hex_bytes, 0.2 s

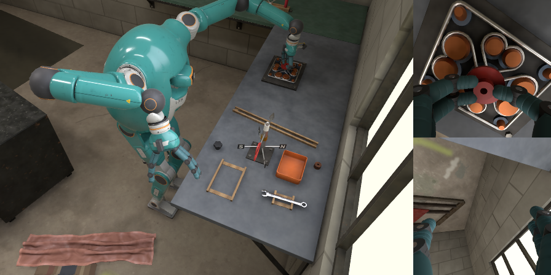R -81 802 547, 24 85 -47, 95 -30 -5, 126, tips 0 -75 146, 12 74 147, -12 74 147. L 452 1026 1422, 2 100 6, 9 6 -99, 17, tips 0 21 130, 12 -13 131, -12 -13 132. Base. Camera 1075, 2 75 66, 100 -2 0

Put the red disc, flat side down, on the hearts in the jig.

8008008008008008000008008008008008008008008008007FC80787E800800800FAD800800800800800800800800800800800800
